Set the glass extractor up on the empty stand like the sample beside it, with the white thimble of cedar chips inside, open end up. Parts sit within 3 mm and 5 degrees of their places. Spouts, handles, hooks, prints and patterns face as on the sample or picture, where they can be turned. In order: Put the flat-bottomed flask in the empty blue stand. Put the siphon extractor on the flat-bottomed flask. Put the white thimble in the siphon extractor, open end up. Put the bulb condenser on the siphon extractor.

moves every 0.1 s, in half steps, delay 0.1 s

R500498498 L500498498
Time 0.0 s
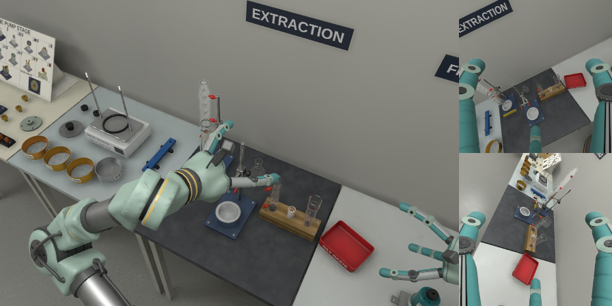C549 R596678343433546559562490578142t500418647i571541647m429541647e681694276 L506644369559544567579482442142t500582647i571459647m429459647e419664332

B502502501
B506507502
R498498498 L498498498 B511515505
B517523507
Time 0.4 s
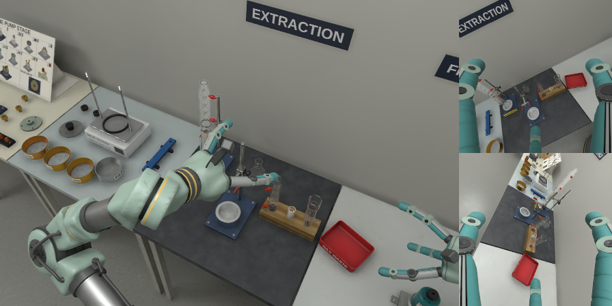C549 R594679345433545559561490578142t500418647i571541647m429541647e678694280 L505643370559545567580482442142t500582647i571459647m429459647e416664334

B523531510
B529538511
B533544513
B536549515
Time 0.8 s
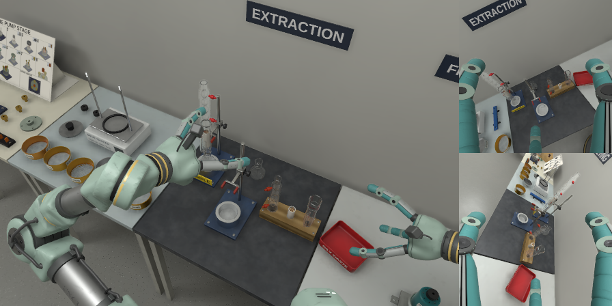C549 R579679357431545557559490580142t500418647i571541647m429541647e668694292 L489644381557545569581482444142t500582647i571459647m429459647e405665339

B539553517
B542556518
B544558518
B544560518
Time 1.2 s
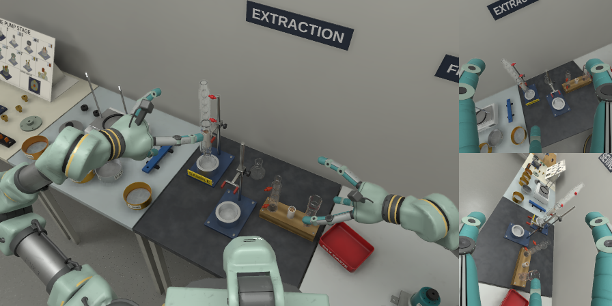C549 R551679380428545553555490583142t500418647i571541647m429541647e642694321 L460644398553545572584482449142t500582647i571459647m429459647e376664354

B544560518
B543559518
B542556518
B540553517
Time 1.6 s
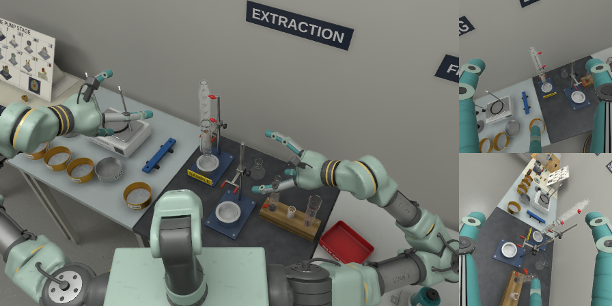C549 R526679399426546550551490585142t500418647i571541647m429541647e622694340 L434644413550545574586482452142t500582647i571459647m429459647e356664363

B537549515
B533544513
B528538512
B523531510
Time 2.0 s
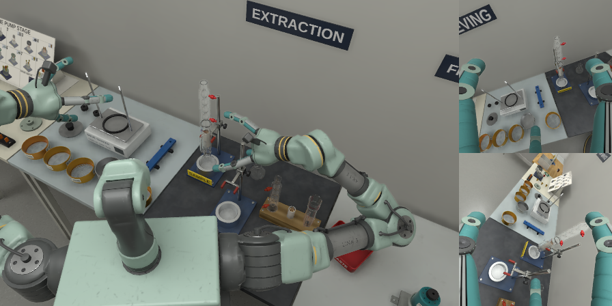C549 R499678416424546546547490588142t500418647i571541647m429541647e596693365 L407644426547545576588481456142t500582647i571459647m429459647e328664374

B518524508
B512516505
B506508503
hold
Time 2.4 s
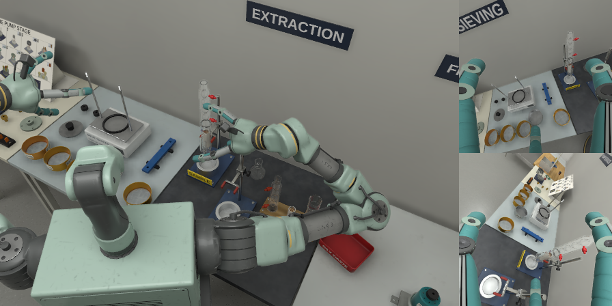C549 R490678421423546545546490588142t500418647i571541647m429541647e588693371 L397644430546544577589481458142t500582647i571459647m429459647e321664377

hold
hold
hold
hold
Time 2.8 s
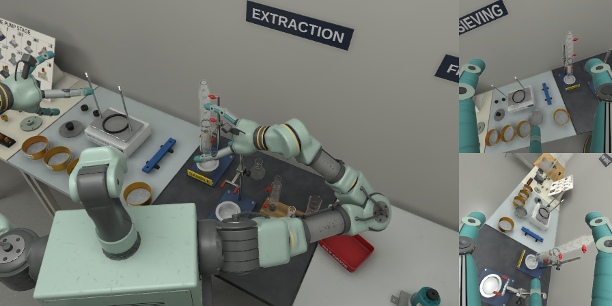C549 R492678421423545545546490588142t500418647i571541647m429541647e588693372 L399644429545545577589482458142t500582647i571459647m429459647e320664377

hold
hold
hold
hold
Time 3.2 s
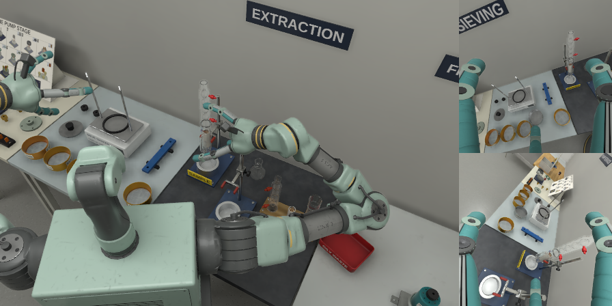C549 R491679421423546545546490588142t500418647i571541647m429541647e587694372 L398644430546545577589482458142t500582647i571459647m429459647e320664377

R510490512495504497500t500506500i495497500m505497500
R518482533490508492500t500512500i490494500m510494500 L500498498
R531480559483512485500i490494500m510494500
R540488574476516480500t500509499i491495499m509495499
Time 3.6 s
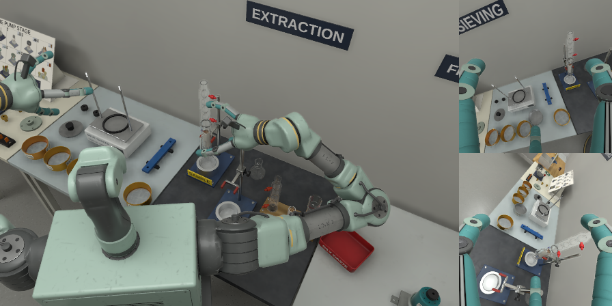C549 R493677425426549545548491587131t500427647i563537647m437537647e587692374 L398644429546545577589482458142t500582647i571459647m429459647e320664377

R549508580473518476500t500506500i491495500m509495500
R553528580471520477500t500505500i490495500m510495500
R556552575471522477500t500506500i490494500m510494500
R556564575471522477500t500507500i490494500m510494500
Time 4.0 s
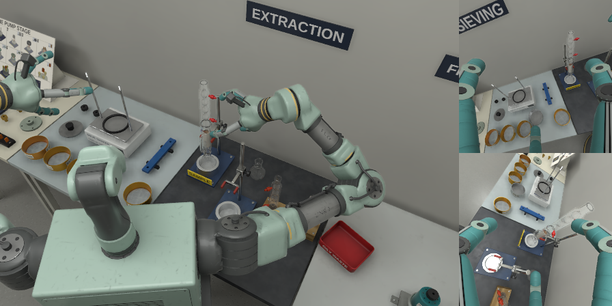C549 R503681441440568542558500582105t500436647i551530647m449530647e584684383 L398644430546545577589482458142t500582647i571459647m429459647e320664377

R558572575471522475500t500508500i490494500m510494500
R556574575471520475500t500508500i490494500m510494500
R556576575471522475500t500508500i490494500m510494500
R556576573471522475500t500508500i490494500m510494500
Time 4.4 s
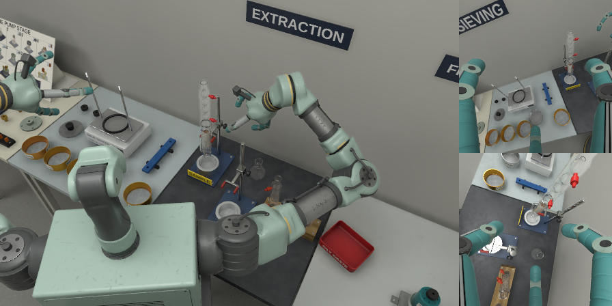C549 R514695455457583535568505573081t500446647i540523647m460523647e580682389 L398644430546545577589482458142t500582647i571459647m429459647e320664377

R551582568471522475500t500509500i496497500m504497500
R545588559471520475500t500510500i495497500m505497500
R535598546473520474500t500512500i496498500
R527604536473520474500t500502500i496498499m504498499
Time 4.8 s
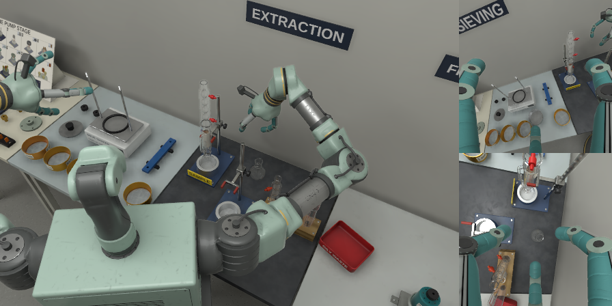C549 R523712466474594522577506563063t500457647i533519647m467519647e574681397 L398644430546545577589482458142t500582647i571459647m429459647e320664377

R519612527471522475500t500510498i484491495m516491495e451526546
R518616521471522477500t500502500i498499500m502499500e446532549
R516620521471522477500t500511498i489494497m510494497
R516618521473520476500t500501501i507504502m493504502
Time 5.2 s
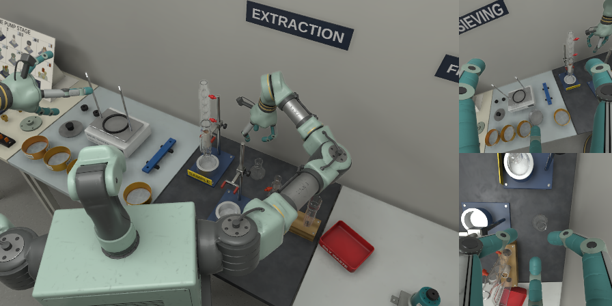C549 R527733471490599507586505551047t500464646i525514645m474515645e566686405 L398644430546545577589482458142t500582647i571459647m429459647e320664377

R516616519473520474500
R515608518473518476500
R513592514478516480500
R508568513483512487500
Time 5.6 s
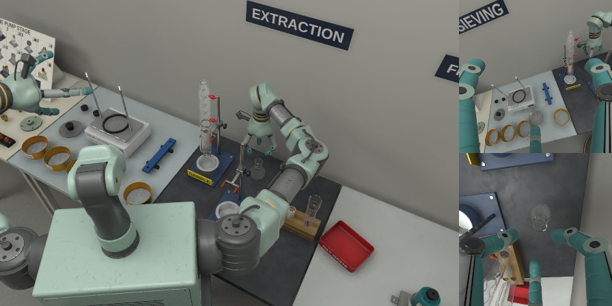C549 R530753474504599490592500540054t500465647i530517646m469517646e553691413 L398644430546545577589482458142t500582647i571459647m429459647e320664377

R505538505492506491500
R502514502
hold
R502496498500500500500
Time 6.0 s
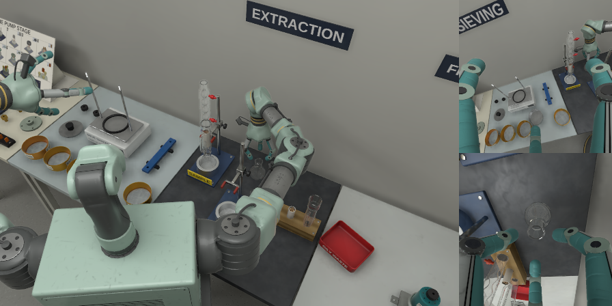C549 R531759475508599486593498538055t500465647i531518646m469518646e548693416 L398644430546545577589482458142t500582647i571459647m429459647e320664377

hold
hold
R499510496
R499522496500498500500
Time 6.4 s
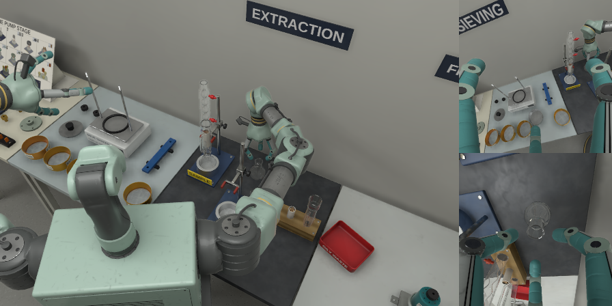C549 R531759475508599486593498538055t500465647i531518646m469518646e548692416 L398644430546545577589482458142t500582647i571459647m429459647e320664377

R499538494500496502500
R499544496500494502500t500504500i497498500m503498500
R501544494t500503499i497498499m503498499
R499538496t500506498i493496498m507496498
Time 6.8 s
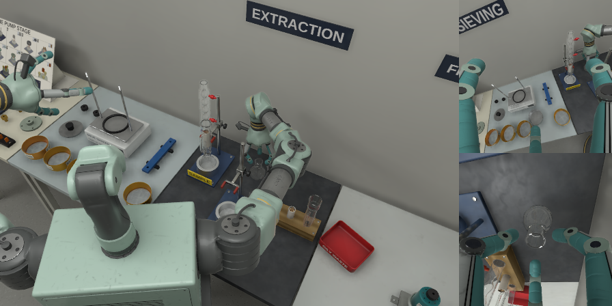C549 R531767475507599486592499540051t500467647i529517646m471517646e546697416 L398644430546545577589482458142t500582647i571459647m429459647e320664377

R501528496t500501500i499500500m501500500
R501518496t500504499i496498499m504498499
Rt500500501i501501501m499501501
R499502496t500502500i497498500m503498500
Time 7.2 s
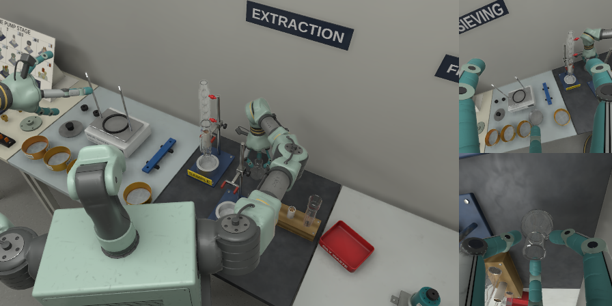C549 R531771475507599486592499540043t500471646i526515645m474515645e545699415 L398644430546545577589482458142t500582647i571459647m429459647e320664377

R500498498t500498501i502501501m498501501
Rt500503501i498499501m502499501
Rt500504501i497498501m503498501
Rt500505500
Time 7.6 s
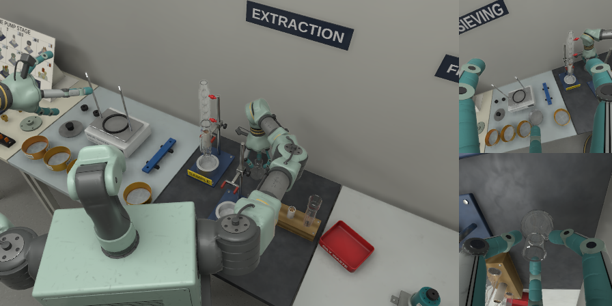C549 R531771475507599486592499540043t500471647i525515646m474515646e545699415 L398644430546545577589482458142t500582647i571459647m429459647e320664377

Rt500506500i496497500m504498500
Rt500506500i495497500m505497500
Rt500505500i495497500m505497500
Rt500506500i495498500m505497500
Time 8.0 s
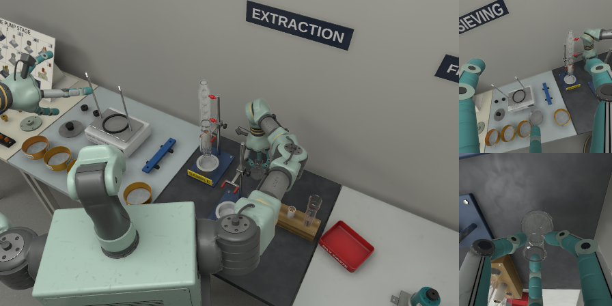C549 R531771475507599486592499540029t500478647i520511647m480512647e545699415 L398644430546545577589482458142t500582647i571459647m429459647e320664377

Rt500502499i499500499m501499499
Rt500505498i495497498m505497498
Rt500506497i492495496m509495496
R501496496
